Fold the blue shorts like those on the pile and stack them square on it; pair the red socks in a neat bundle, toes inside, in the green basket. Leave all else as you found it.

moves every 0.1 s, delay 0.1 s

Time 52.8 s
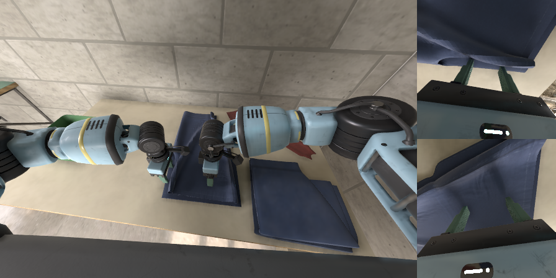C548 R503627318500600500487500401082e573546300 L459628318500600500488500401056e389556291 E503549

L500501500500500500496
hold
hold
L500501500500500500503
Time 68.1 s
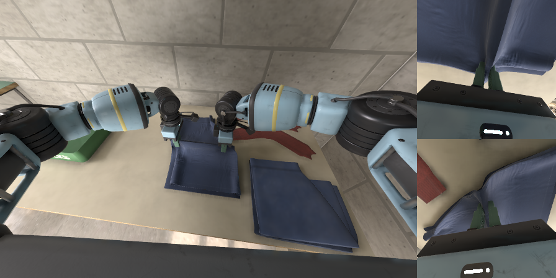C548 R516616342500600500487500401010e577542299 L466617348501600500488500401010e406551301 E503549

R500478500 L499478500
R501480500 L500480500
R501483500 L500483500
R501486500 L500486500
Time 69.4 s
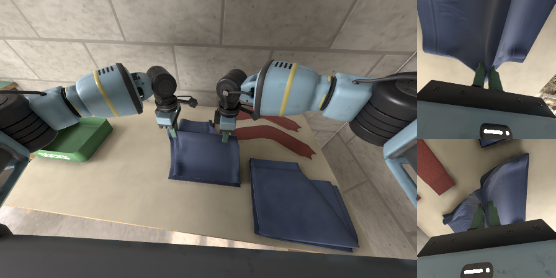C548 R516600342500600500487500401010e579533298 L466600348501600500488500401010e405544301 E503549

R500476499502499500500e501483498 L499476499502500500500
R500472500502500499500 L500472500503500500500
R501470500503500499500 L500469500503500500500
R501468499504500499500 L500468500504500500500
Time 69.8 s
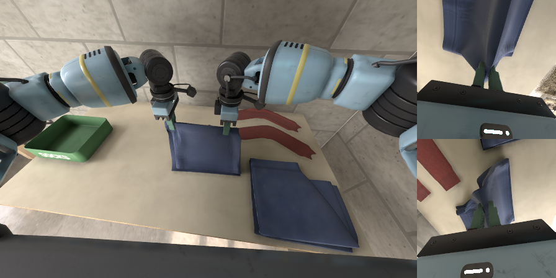C548 R516588342500600504488504401010e580526297 L466588348501600504488504401010e403537300 E503549

R501467500505500499500 L500467500505500500500
R502467500506500499500 L501467500506500500500
R504467500507500499500 L503466499507500499500
R507468499508500499500 L506468499508500499500e499482497
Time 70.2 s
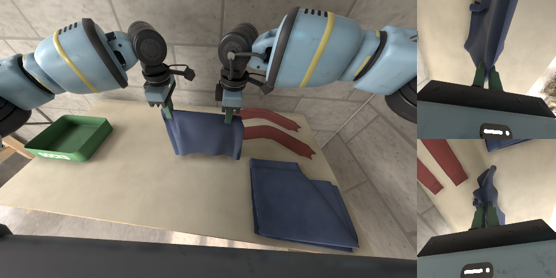C548 R517574342501599513488513402008e582518295 L467574348502599513488513402010e402531299 E503549

R510470498509500499500 L509470499509500499500
R512473498510500498500 L511473498510500499500
R513475499510500498500 L511475498510500499500
R512479499509500498500 L510479499509500499500
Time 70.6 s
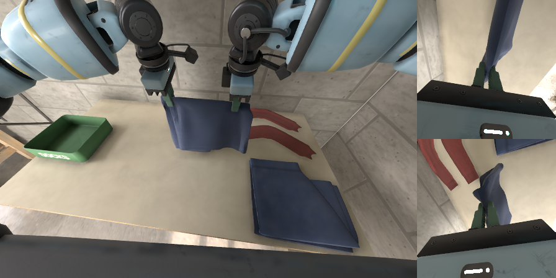C548 R521563341503597525488525404008e586512291 L471563347503597525488525404010e402526298 E503549

R509483499508501499500 L509483499508500499500
R506491499e506492494 L505490499505500500500
R502497500e502495497 L501497500
hold
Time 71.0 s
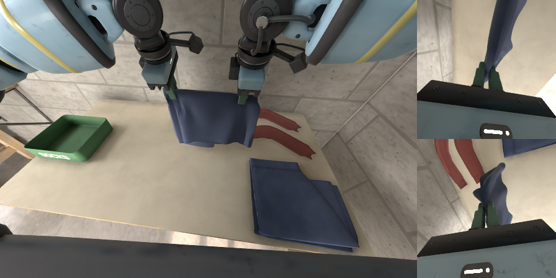C548 R524557341504594534488534407007e590507288 L474557347504594534488534407010e403522298 E503549

hold
hold
hold
hold
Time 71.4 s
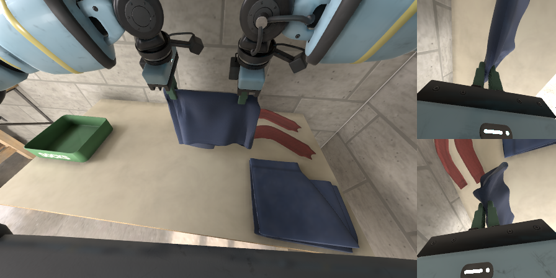C548 R524557341504594533488534407007e590508288 L474557347504594534488534407010e403522298 E503549

hold
hold
hold
hold
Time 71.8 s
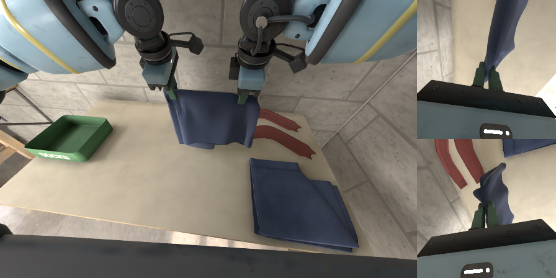C548 R524557341504594533488534407007e590508288 L474557347504594534488534407010e403522298 E503549

hold
hold
hold
hold
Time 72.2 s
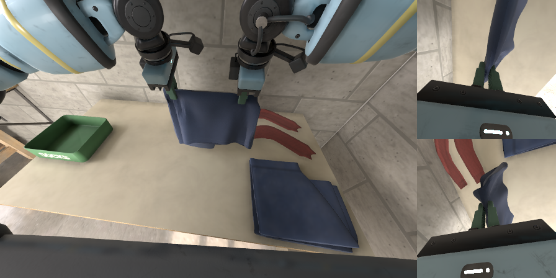C548 R524557341504594533488534407007e590508288 L474557347504594534488534407010e403522298 E503549

hold
hold
hold
hold
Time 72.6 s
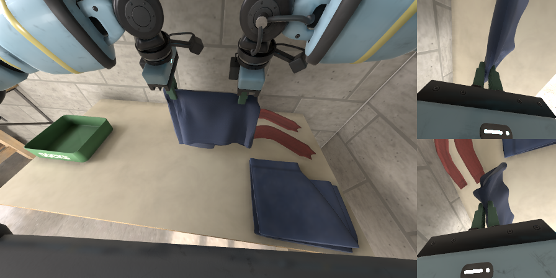C548 R524557341504594533488534407007e590508288 L474557347504594534488534407010e403522298 E503549

hold
hold
hold
hold
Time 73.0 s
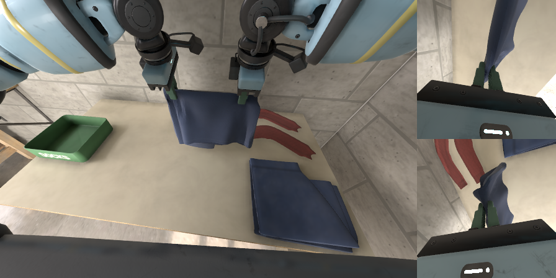C548 R524557341504594533488534407007e590508288 L474557347504594534488534407010e403522298 E503549

hold
hold
hold
hold
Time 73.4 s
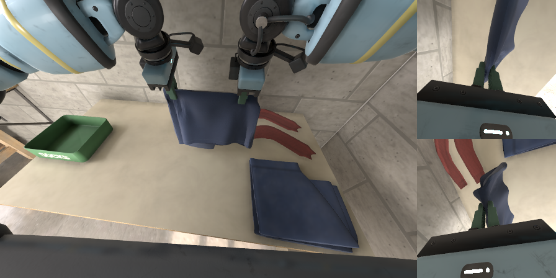C548 R524557341504594533488534407007e590508288 L474557347504594534488534407010e403522298 E503549

hold
hold
hold
hold
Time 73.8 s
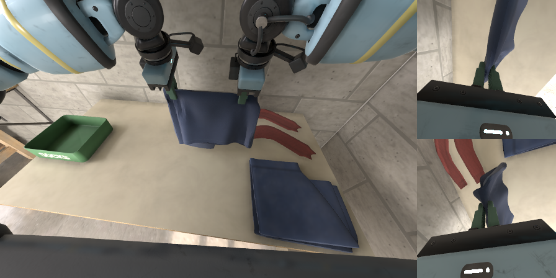C548 R524557341504594533488534407007e590508288 L474557347504594534488534407010e403522298 E503549

hold
hold
hold
hold
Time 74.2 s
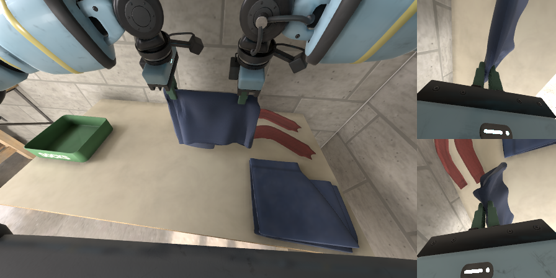C548 R524557341504594533488534407007e590508288 L474557347504594534488534407010e403522298 E503549

hold
hold
B499498498
B495493494
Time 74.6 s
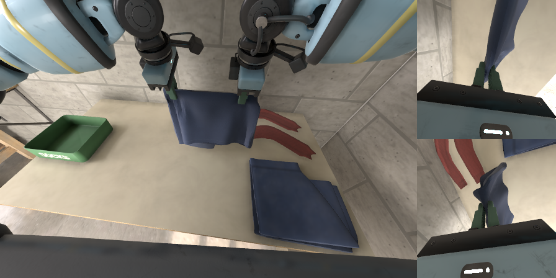C548 R524557341504594533488534407007e591507288 L474557347505594534488534407010e403522298 E503549

B489487488
R503499498501500500500 B482481482
R503499497 B477476477
B474472473
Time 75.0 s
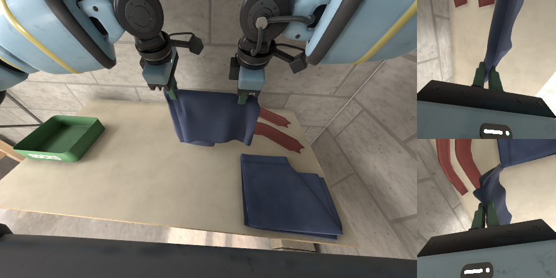C548 R524557341504594534488534407007e591507288 L474557347505594534488534407010e403522298 E503549

B472468470
B470467468
B469466467
B469467468
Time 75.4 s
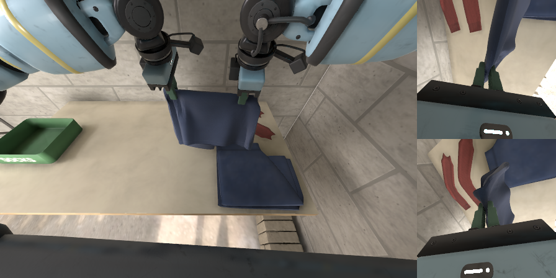C548 R524557341504594534488534407007e590507288 L474557347504594534488534407010e403522298 E503549

B471469470
B474472473
B478476477
B483480481
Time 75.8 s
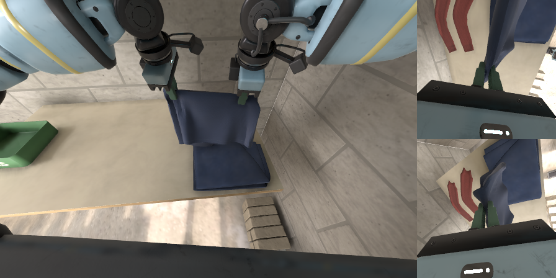C548 R524557341504594534488534407007e590508288 L474557347504594534488534407010e402522298 E503549

B488486486
B493493492
hold
hold
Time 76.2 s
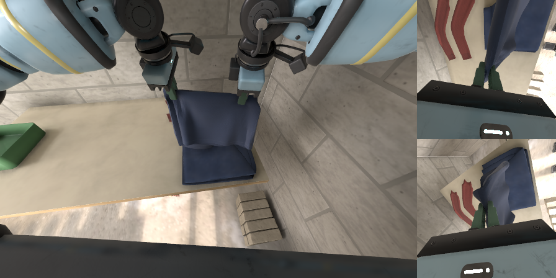C548 R524557341504594534488534407007e590508288 L474557347504594534488534407010e402523298 E503549

hold
hold
hold
hold
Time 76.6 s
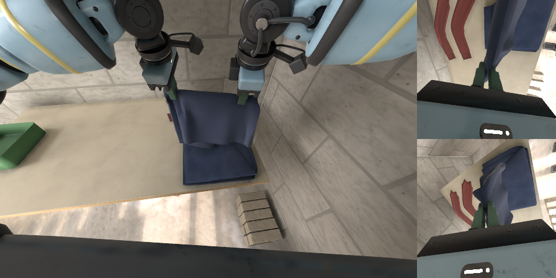C548 R524557341504594534488534407007e590508288 L474557347504594534488534407010e403523298 E503549

hold
hold
hold
L500500500
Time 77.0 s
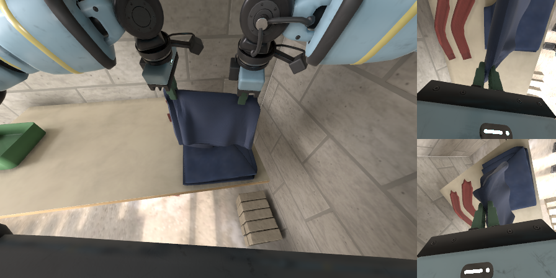C548 R524557341504594534488534407007e591508288 L474557347504594534488534407010e403523298 E503549

R500500500
R500500505501499500500 L500500503501499500500
R501500512503498500500 L500500509503498500500
R501501519504497500500 L501500515505497500500
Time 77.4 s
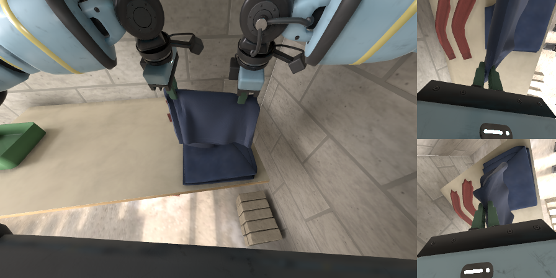C548 R524557344503593536490536407007e590508288 L474557349504593536490536407010e403523298 E503549

R501501524505497500500 L501501518505497500500
R501501529507496500500 L501501521506496500500
R501501531507496500500 L501501523507495500500
R501501533508496500500 L501500524508495500500
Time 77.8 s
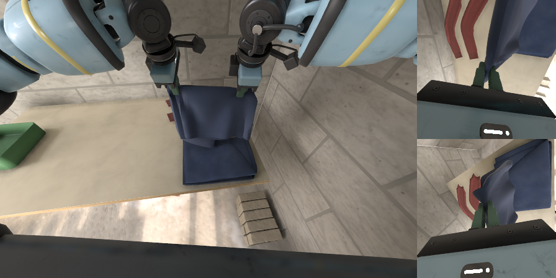C548 R524558354501590543494543410007e589510289 L474558357502591542494542410010e405523299 E503549

R501500535508495500500 L501500525509495500500
R501501535508494500500 L501500526509495500500
R501500536509495500500 L501500527508495501500e512499504
R501501535509495501500 L501501526508495501500e510498503
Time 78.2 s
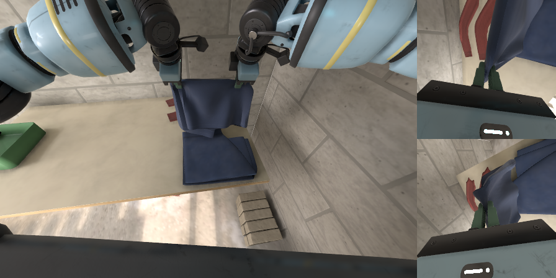C548 R525558371498584554502554416007e586515293 L475558369497584554502554416010e410524301 E503549

R501500534508495501500e492506505 L501500525508494500500
R501500531507495500500 L501499522508495500500
R500499528507496500500 L501499520507496500500
R501502524506497500500 L500503517506496500500
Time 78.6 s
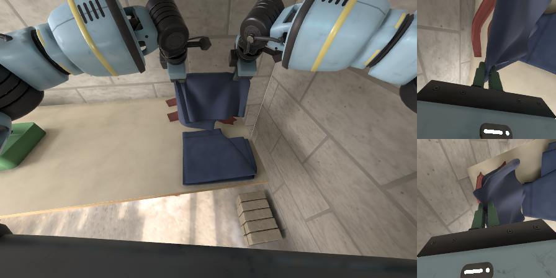C548 R525559385493578562508563422007e582519295 L475559379493578563507563423010e415525303 E503549

R501499521506497500500 L500500515505497500500
R500499513504498500500 L500499510503498500500
R500499505502499500500
R500499501
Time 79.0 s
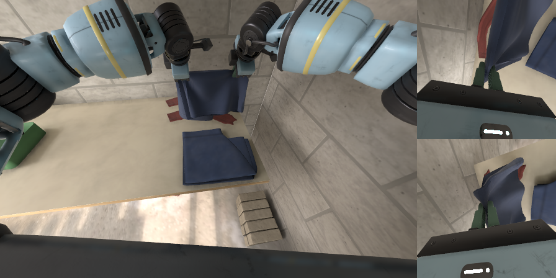C548 R525559391491575566510567426007e580521296 L475559384491575566510567426010e417525303 E503549

hold
hold
hold
hold
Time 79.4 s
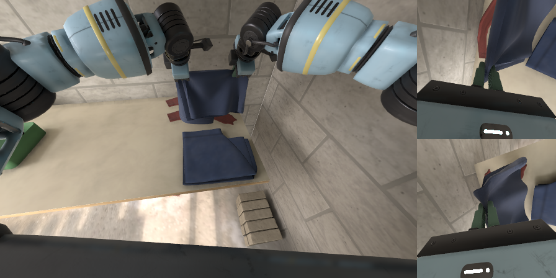C548 R525559391491574566510567426007e580521296 L475559384491575566510567426010e417525303 E503549

hold
hold
hold
hold
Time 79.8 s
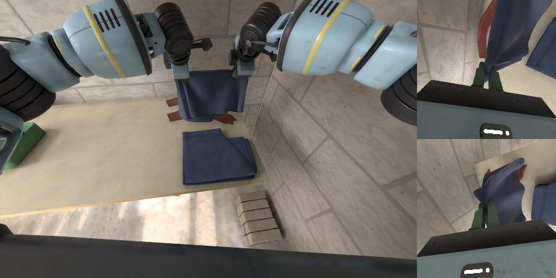C548 R525559391491574566510567426007e580521296 L475559384491575566510567426010e417525303 E503549

hold
hold
hold
hold
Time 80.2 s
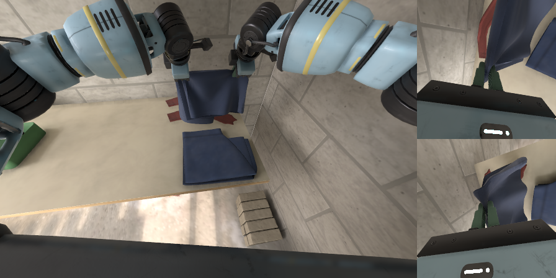C548 R525559391491574566510567426007e580521296 L475559384491575566510567426010e417525303 E503549

R501505500 L500505499
R501510499499500500500 L500510499
R501514498 L500514499499500500500
R500514498499500500500 L500514498
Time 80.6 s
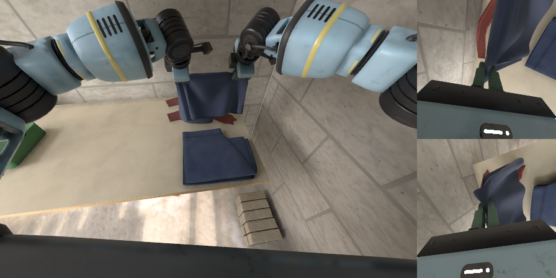C548 R526563390491575565510566426007e581522296 L475563384491575565510566426010e417527304 E503549

R501515497 L500516497499500500500
R501516496499500500500 L500516496498500500500
R501516494498500499500 L501516493498500500500
R501516492498500499500 L501517491498500500500
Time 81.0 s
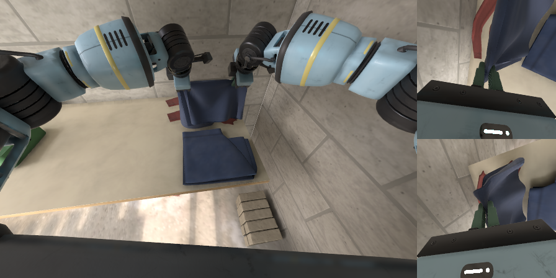C548 R526570389491577564510564424007e582525296 L476570382491577564510564424010e416531304 E503549

R502516488498500500500 L501516488498500500500
R503516484498500500500 L502516485498500500500
R503515482 L502516482498500500500
R503515482499500499500 L502515481
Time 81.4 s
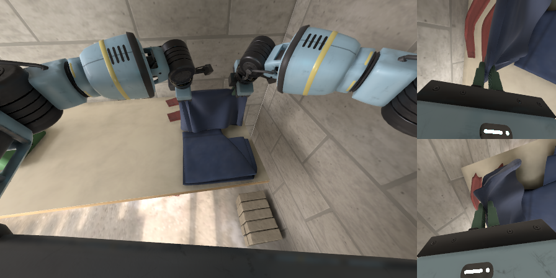C548 R527577382491578562511562422007e587527295 L477577375492578561510562422010e414534304 E503549

R503514482 L502513481
R503512481 L502513481e495502499
R503511481e512498495 L502512481
R504510481 L502510481
